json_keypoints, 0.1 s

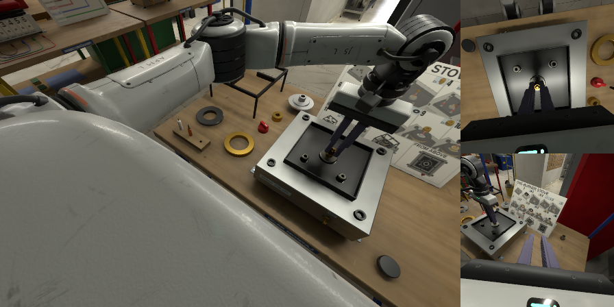R 455 -336 1114, 73 39 -56, 47 -88 0, 19. L 526 9 927, -2 0 -100, -3 100 0, 13. Base. Camera 126 46 1301, 46 37 -81, 63 -78 0
{"right": {"points": [367.2, -382.9, 1180.8, 445.6, -318.5, 1113.8, 464.2, -353.3, 1113.7]}, "left": {"points": [528.1, 9.4, 1046.8, 525.6, 25.5, 926.8, 526.5, -7.3, 926.9]}, "base": [0.0, 0.0, 0.000]}

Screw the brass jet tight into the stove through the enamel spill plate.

{"right": {"points": [368.1, -383.2, 1180.2, 446.5, -318.8, 1113.1, 465.0, -353.6, 1112.9]}, "left": {"points": [530.6, 8.8, 1046.0, 533.8, 17.9, 925.9, 525.5, -0.4, 926.0]}, "base": [0.1, 0.0, 0.000]}
